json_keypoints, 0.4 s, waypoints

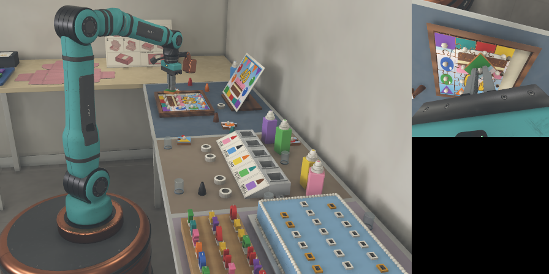R 502 350 97, 0 0 -100, -26 96 0, 12. Base. Camera -8 -1494 710, 32 85 -41, 94 -34 2
{"arm": {"points": [501.5, 350.4, 216.8, 505.7, 334.6, 96.9, 497.3, 365.5, 96.8]}, "base": [0.0, 0.0, 0.000]}

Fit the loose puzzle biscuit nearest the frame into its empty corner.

{"arm": {"points": [497.4, 409.7, 212.5, 494.4, 394.9, 92.6, 501.1, 423.5, 92.5]}, "base": [-0.1, -0.1, -0.001]}
